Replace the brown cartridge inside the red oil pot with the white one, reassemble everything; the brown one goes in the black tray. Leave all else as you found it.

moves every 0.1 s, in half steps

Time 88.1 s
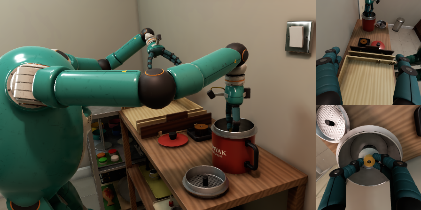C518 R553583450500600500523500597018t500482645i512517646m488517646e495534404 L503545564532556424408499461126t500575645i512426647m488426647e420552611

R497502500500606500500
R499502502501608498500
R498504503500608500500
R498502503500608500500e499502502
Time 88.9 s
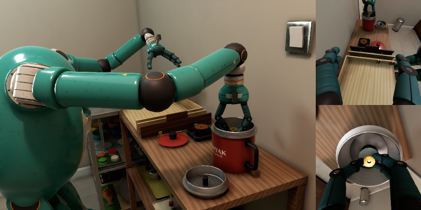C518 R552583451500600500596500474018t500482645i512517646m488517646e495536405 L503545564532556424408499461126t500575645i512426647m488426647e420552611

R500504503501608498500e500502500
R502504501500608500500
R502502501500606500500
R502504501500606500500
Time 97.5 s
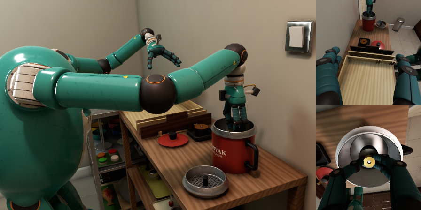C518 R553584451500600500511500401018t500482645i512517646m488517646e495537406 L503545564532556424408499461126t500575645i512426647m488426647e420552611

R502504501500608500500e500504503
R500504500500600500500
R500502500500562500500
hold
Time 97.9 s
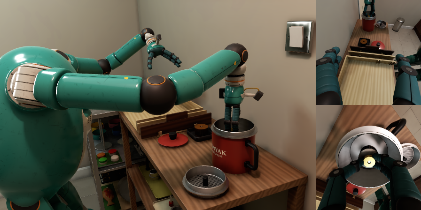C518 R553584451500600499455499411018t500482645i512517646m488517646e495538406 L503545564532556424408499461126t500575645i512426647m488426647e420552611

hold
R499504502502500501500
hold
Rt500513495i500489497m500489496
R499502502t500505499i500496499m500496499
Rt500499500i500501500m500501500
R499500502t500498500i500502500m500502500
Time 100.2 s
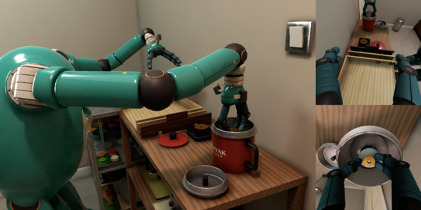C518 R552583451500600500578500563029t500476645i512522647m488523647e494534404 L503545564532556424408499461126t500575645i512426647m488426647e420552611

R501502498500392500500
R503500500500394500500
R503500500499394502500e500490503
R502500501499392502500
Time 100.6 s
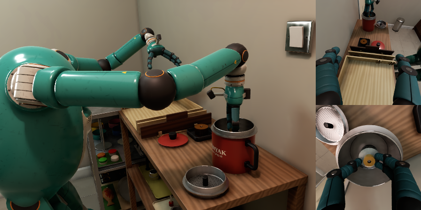C518 R553584450500600500509500600029t500476645i512523647m488523647e495534404 L503545564532556424408499461126t500575645i512426647m488426647e420552611

R503500500500392500500
R502500501500394500500
R502500501500394500500
R502500501500392500500
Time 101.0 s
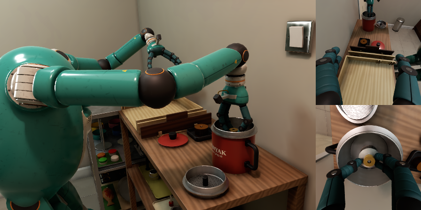C518 R553584451500600500435500576029t500476645i512523647m488523647e495533404 L503545564532556424408499461126t500575645i512426647m488426647e420552611

R502500501500392500500e499492502
R500500503500394500500
R500500503500394500500
R499504502500392500500
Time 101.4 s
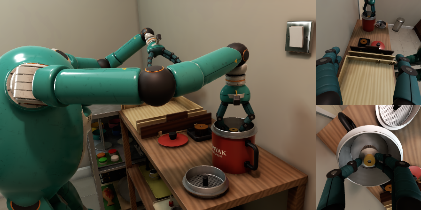C518 R553583451500600500400500506029t500476645i512522647m488523647e495532405 L503545564532556424408499461126t500575645i512426647m488426647e420552611

R500500500500400500500
R500498500500438500500
R499500502500478500500
hold
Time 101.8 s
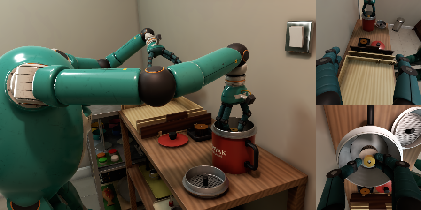C518 R553583451500600500409500459029t500476645i512523647m488523647e495532405 L503545564532556424408499461126t500575645i512426647m488426647e420552611

hold
Rt500504500i500496500m500495500
Ri500495500
Rt500504500i500495500m500495500
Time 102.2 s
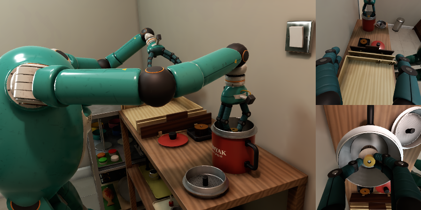C518 R553584451500600500409500459023t500479645i512520647m488519647e495532405 L503545564532556424408499461126t500575645i512426647m488426647e420552611

Rt500504500i500495500m500494500
Rt500505500i500500499m500499500
Rt500506498i500494498m500495498
Rt500513495i500489496m500489496
Rt500518491i500484494m500484493
Rm500485494
R500500500t500518492i500484494m500484494
R502502501500506500500
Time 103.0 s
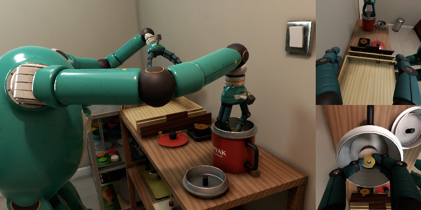C518 R553584451500600500409500459018t500482645i512517646m488517646e495532405 L503545564532556424408499461126t500575645i512426647m488426647e420552611

R501502498500542500500
R501502498500580500500e501496498
R501502498500596500500
R501502498500600500500
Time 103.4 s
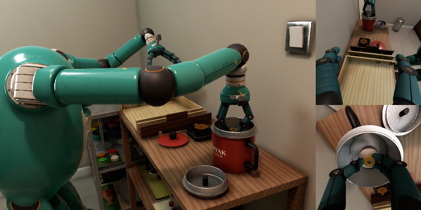C518 R553584451500600500400500507018t500482645i512517646m488517646e495532405 L503545564532556424408499461126t500575645i512426647m488426647e420552611

R500502497500602500500
R500502497500602500500
R500502497500600500500
R498502499498600499500e498500499
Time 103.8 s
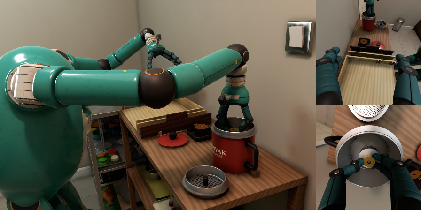C518 R553584451500600500432499573018t500482645i512517646m488517646e495533404 L503545564532556424408499461126t500575645i512426647m488426647e420552611

R498502499498602499500
R498502499500602500500
R498502499500600500500
R498502499500600500500
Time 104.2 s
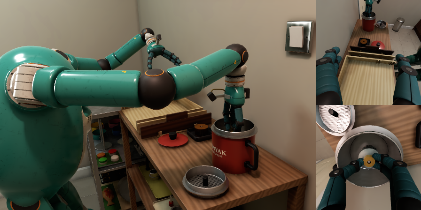C518 R553584451500600500501500600018t500482645i512517646m488517646e494534404 L503545564532556424408499461126t500575645i512426647m488426647e420552611

R497502500500602500500e500500497
R497502500500602500500
R499502502500600500500
R499502502500600500500
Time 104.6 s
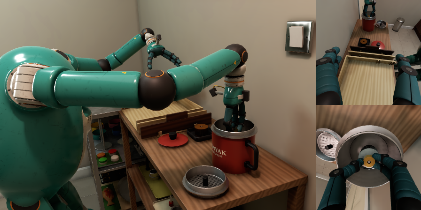C518 R552584451500600500569500572017t500482645i512517646m488517646e494535404 L503545564532556424408499461126t500575645i512426647m488426647e420552611

R499502502500602500500
R499502502500596500500e498500499
R500502500500560500500
hold
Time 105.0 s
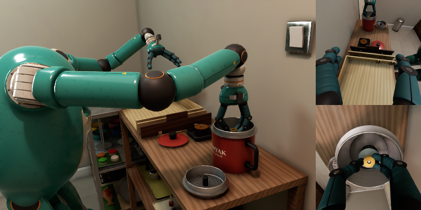C518 R552584451500600500598500517017t500482645i512517646m488517646e494535404 L503545564532556424408499461126t500575645i512426647m488426647e420552611

hold
R502502501500500500500
Rt500514495i500489497m500488496
Rt500505498i500496499m500496499
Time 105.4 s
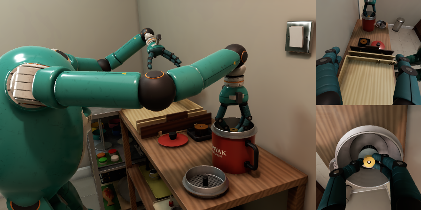C518 R552584451500600500599500516019t500481645i512517646m488517647e494535404 L503545564532556424408499461126t500575645i512426647m488426647e420552611

R500500500t500499500i500501500m500501500
Rt500498500i500502500m500502500
R500494500t500497500i500503500m500503500
R500474500t500497500i500503500m500503500
R500452500
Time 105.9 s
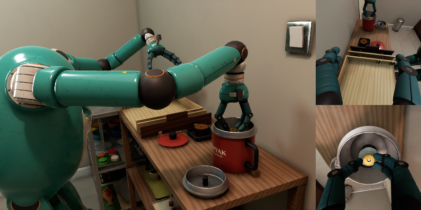C518 R552580451500600500599500516025t500478645i512520646m488521647e495534405 L503545564532556424408499461126t500575645i512426647m488426647e420552611

R495448496501504498500i500502500m500502500
R489456492503508500500t500499500i500502500m500502500
R486472485508520499500
R481486481511530498500t500499500
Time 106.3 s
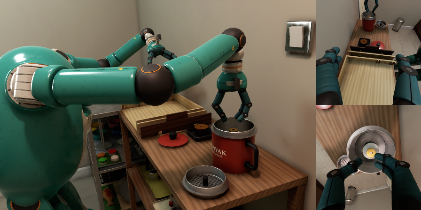C518 R550572449501600504600499505028t500477645i512522646m488523647e494530401 L503545564532556424408499461126t500575645i512426647m488426647e420552611

R478496476511534498500
R476500475512536497500
R475502477512536497500
R475500477514534498500
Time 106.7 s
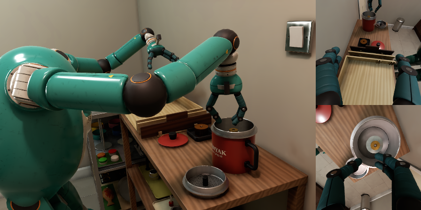C518 R545572444506599512598497478029t500476645i512523647m488523647e489533389 L503545564532556424408499461126t500575645i512426647m488426647e420552611

R476500475514534498500
R475502474512536497500e466498445
R473502475512536497500e465494447
R475500477514534498500
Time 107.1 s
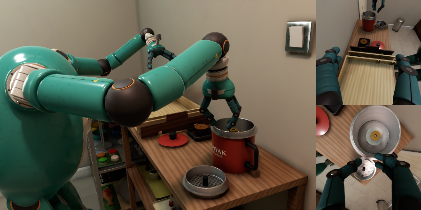C518 R539572438512597520588498453029t500476645i512523646m488523647e481533377 L503545564532556424408499461126t500575645i512426647m488426647e420552611

R475504477512534497500
R476508475511536495500
R476522475510534493500
R475534477507534490500
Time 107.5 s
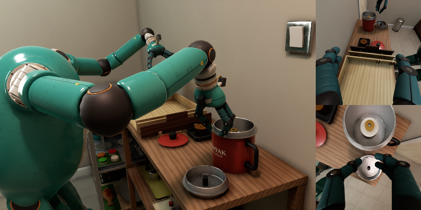C518 R534575433522595523573499432029t500476645i512523647m488523647e472532367 L503545564532556424408499461126t500575645i512426647m488426647e420552611

R474544478507534490500
R475548477507534490500
R475550477507536488500
R475550477507536488500
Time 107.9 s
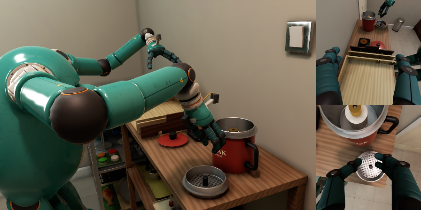C518 R529586428536591520552498415029t500476645i512523647m488523647e463531358 L503545564532556424408499461126t500575645i512426647m488426647e420552611

R475550477507534490500
R475550477507534490500
R475546479505532489500
R480538483504528491500
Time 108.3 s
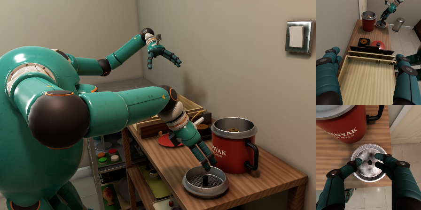C518 R523596423547587514530499405029t500476645i512523646m488523647e456530354 L503545564532556424408499461126t500575645i512426647m488426647e420552611

R489522492504516495500
hold
R498502499500502500500
hold
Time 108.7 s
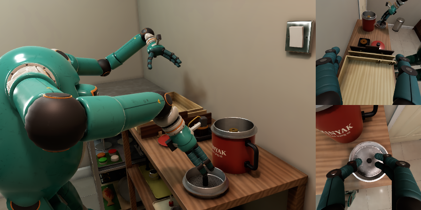C518 R522598422549587513525500403029t500476645i512523646m488523647e455531353 L503545564532556424408499461126t500575645i512426647m488426647e420552611

R500500500
hold
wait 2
R500518500t500501500i500499500m500498500
R502536501500498500500t500507498i500494498m500494498
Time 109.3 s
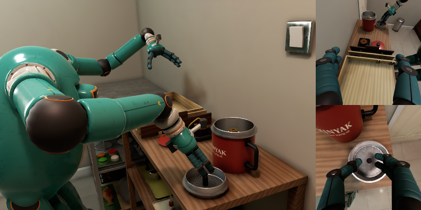C518 R522600423548587513525500403028t500477645i512522646m488522647e455532353 L503545564532556424408499461126t500575645i512426647m488426647e420552611

R502542501t500502500i500498500m500498500
R500538500t500509497i500493498m500493498
R500532500t500501500i500499500m500499500
R500522500t500498501i500501501m500501501
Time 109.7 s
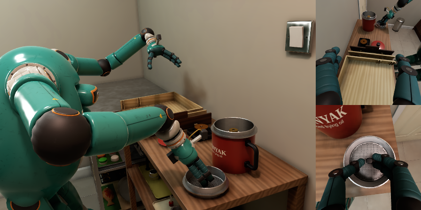C518 R523608423548587513526500403017t500483643i512517645m488517645e456538354 L503545564532556424408499461126t500575645i512426647m488426647e420552611

R500512500
hold
hold
Rt500503500i500496500m500497500
Rt500504500i500495500m500496500
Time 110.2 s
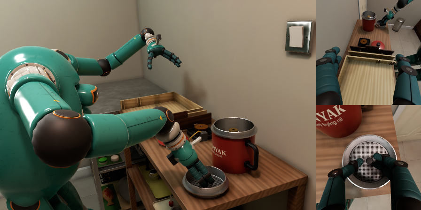C518 R523608423548587513525500403021t500480645i512518647m488518646e456539354 L503545564532556424408499461126t500575645i512426647m488426647e420552611

Rt500504500i500495500m500496500
Rt500504500i500495500m500496500
Rt500504500i500495500m500496500
Rt500504500i500495500m500496500
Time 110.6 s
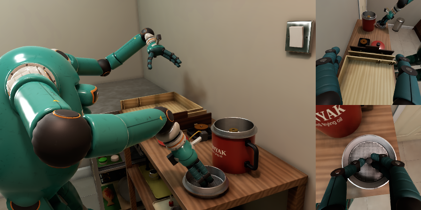C518 R523608423548587513525500403012t500485645i512513647m488514646e456539354 L503545564532556424408499461126t500575645i512426647m488426647e420552611

Rt500504500i500494499m500496500
Rt500499500i500499499m500496500
Rt500499500m500495500
Rt500502499i500498499m500499500
Rt500506498i500495499m500499499
Rt500510497i500493498m500497498
R500498500t500510497i500492498m500495498
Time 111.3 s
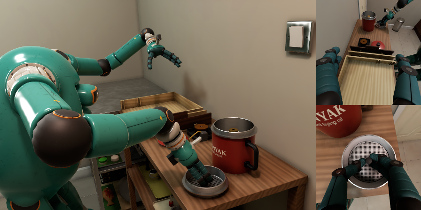C518 R523608423548587513526500403008t500487645i512511647m488512646e456539354 L503545564532556424408499461126t500575645i512426647m488426647e420552611

R500478500t500507498i500494498m500496499e502480501
R502450501t500505498m500497499e500460497
R505420504
R505400506500498500500
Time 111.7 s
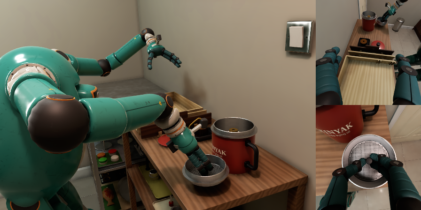C518 R523596423548587513526500403007t500487645i512512647m488511646e456532354 L503545564532556424408499461126t500575645i512426647m488426647e420552611

R508388509t500507497i500493497m500496499
R509392512500496500500t500508497i500492497
R519398521502494501500
R532408531502492501500m500496498
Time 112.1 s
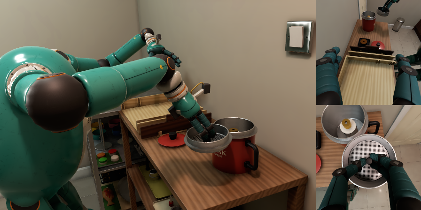C518 R526573427548587515529500404007t500487645i512511647m488511646e456523355 L503545564532556424408499461126t500575645i512426647m488426647e420552611

R551442549500486500500
R565476563500480500500e575546550
R561496559500482500500e565536550
R545498543498486499500
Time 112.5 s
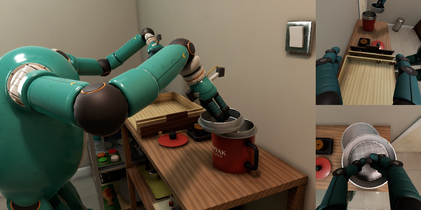C518 R539567439545587521541500409007t500487645i512511647m488511646e470531365 L504545564532556424408499461126t500575645i512426647m488426647e420552611

R523500522
hold
hold
hold
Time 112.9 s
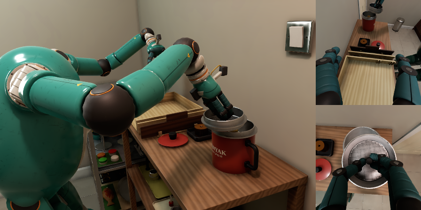C518 R541567441545587521543500410007t500487645i512511647m488511646e473532368 L503545564532556424408499461126t500575645i512426647m488426647e420552611

hold
R514502515499500502500
R529504528498500503500
R537506537496500505500
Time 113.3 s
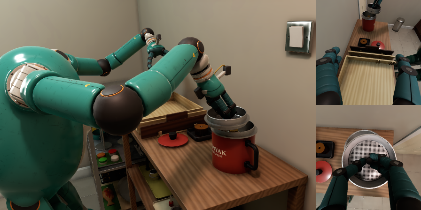C518 R545568445544588520543499410007t500487645i512511647m488511646e477534371 L503545564532556424408499461126t500575645i512426647m488426647e420552611

R539506538496500505500
R532510534498500503500
R522514524496500502500
R512516511
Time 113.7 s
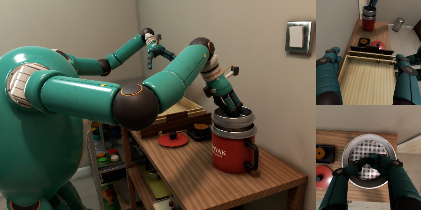C518 R551571451541589518543498410007t500487645i512511647m488511646e484537381 L503545564532556424408499461126t500575645i512426647m488426647e420552611

R505518504500500500500
R500522500
R500520500
R500518500
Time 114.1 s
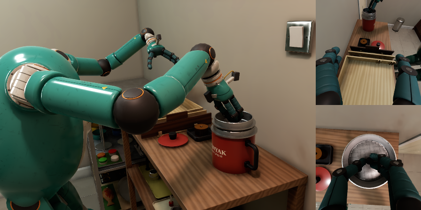C518 R551575451541589518543498410007t500487645i512511647m488511646e484539381 L503545564532556424408499461126t500575645i512426647m488426647e420552611

R500518500
hold
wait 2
Rt500506497i500494497m500497499
Rt500502499i500498499m500499500
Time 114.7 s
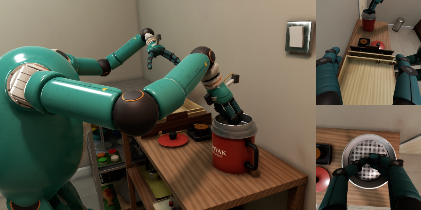C518 R551577451541589518543498410007t500487645i512511647m488511646e484540381 L503545564532556424408499461126t500575645i512426647m488426647e420552611

R500500500t500499500i500501500m500501500
R500496500t500498500i500502500m500502500
R500478500t500497500i500503500m500504500
R498458503t500496500i500504500m500505500
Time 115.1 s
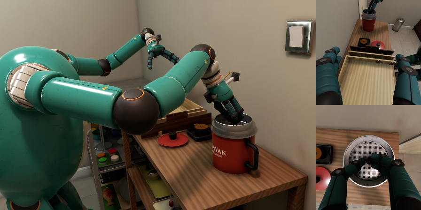C518 R551573451541589518543498410012t500485645i512514647m488514646e484539381 L503545564532556424408499461126t500575645i512426647m488426647e420552611

R479450522502494497500t500488500i500513500m500513500
R458458544504486495500t500486500i500515500m500514501
R443472557504482495500e502488501
R434488566505478494500
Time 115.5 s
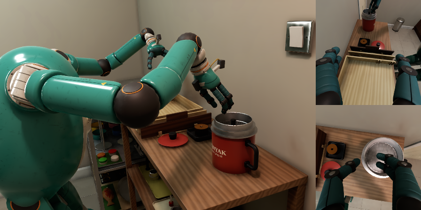C518 R541566461542587525552499415039t500471645i512528647m488527647e485536382 L503545564532556424408499461126t500575645i512426647m488426647e420552611

R433504568505478494500m500503500
R435518569505478494500
R441536563506480495500
R443552557506482495500
